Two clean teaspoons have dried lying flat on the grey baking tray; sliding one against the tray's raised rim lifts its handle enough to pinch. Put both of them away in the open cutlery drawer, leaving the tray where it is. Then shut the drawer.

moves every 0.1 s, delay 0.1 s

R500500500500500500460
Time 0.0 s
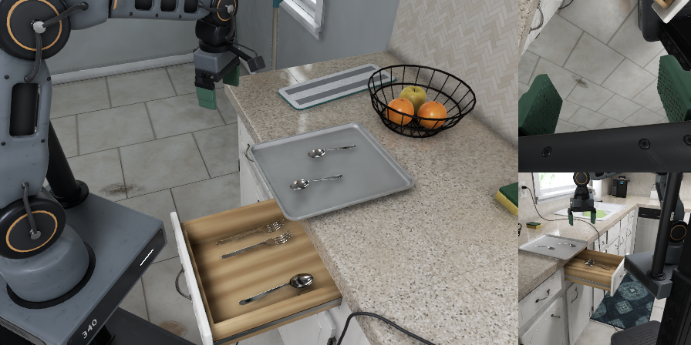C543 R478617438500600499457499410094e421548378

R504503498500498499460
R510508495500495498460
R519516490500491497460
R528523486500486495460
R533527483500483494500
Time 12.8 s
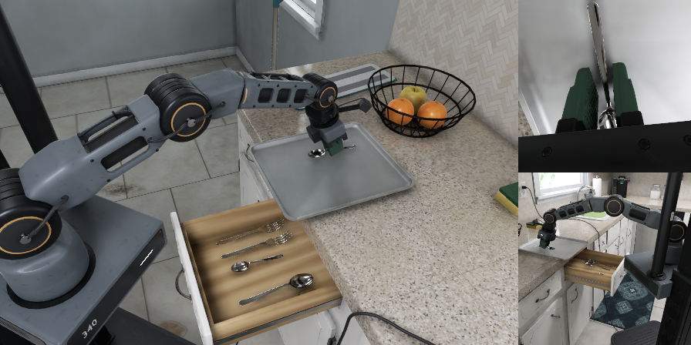C543 R549665449533594512535500406015e463597397

R500500500500500500497
hold
R500500500500500500497
hold
R500500500500500500497
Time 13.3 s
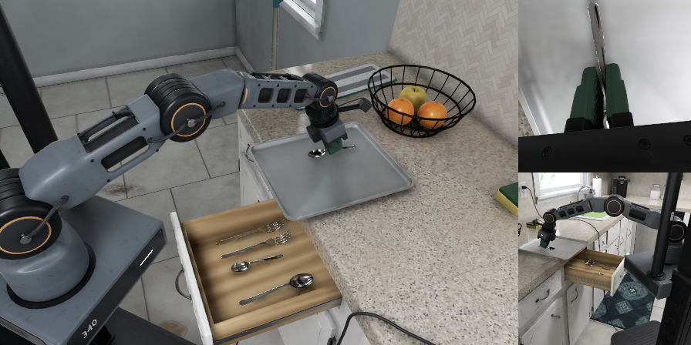C543 R549665449533593512535500406008e463597397

hold
hold
R499495499
R497487497
R492477490500500500506
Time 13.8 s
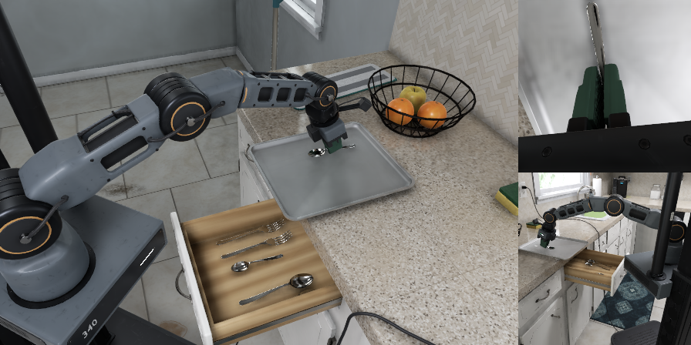C543 R548663449533594512535500406005e463597397

R485470481
R477474470
R469486462499501500500
R465496458
R464500456
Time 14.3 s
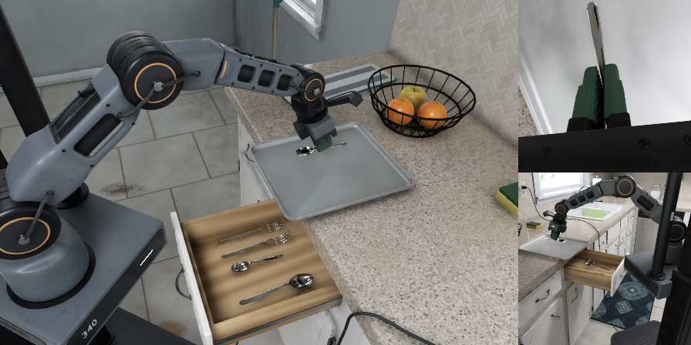C543 R535653432534593512534499406005e452570387

R464501455
R465501456499500500500
R465501456
R465501456
R465500456499500500500
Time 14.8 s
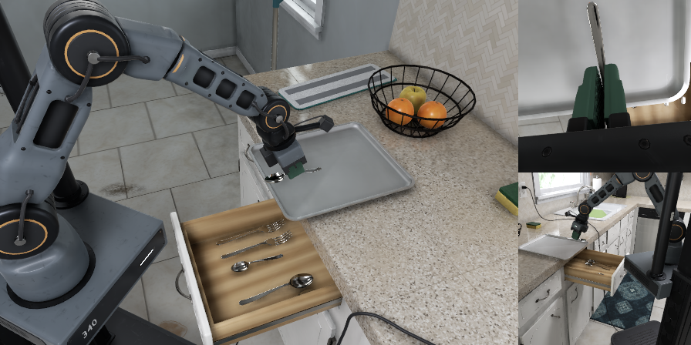C543 R518653411535593511534499406005e440557377

R465500456498501500500
R465502456
R465504456
R470514461
R478529470499500500500
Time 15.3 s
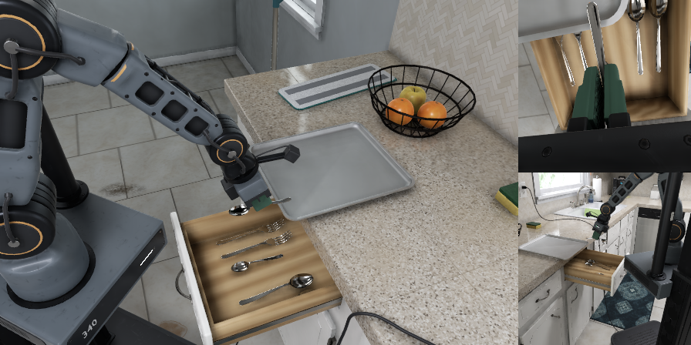C543 R499654388535593510534497406005e426547365

R490543483
R501551494
R509554501
R515554505
R516553506
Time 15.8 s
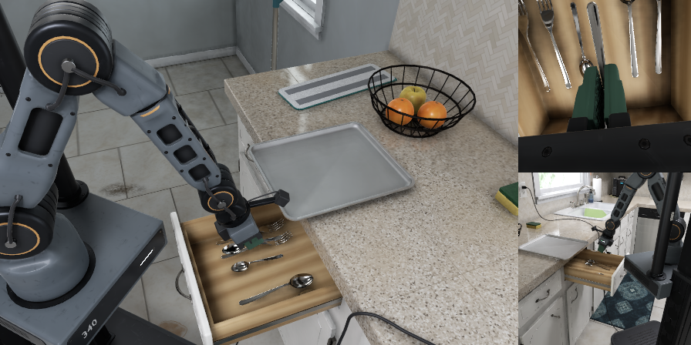C543 R497678383534593509534497406005e440554367

R515554506
R511552504
R506547502
R503538501
R501527501
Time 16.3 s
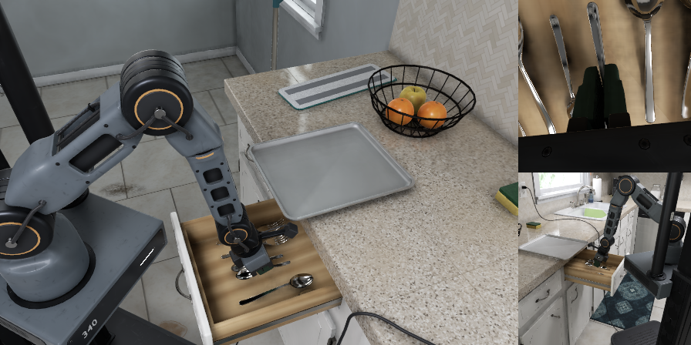C543 R503707385535593509534496406005e464578374

R500515500
R500506500
hold
hold
R500500500
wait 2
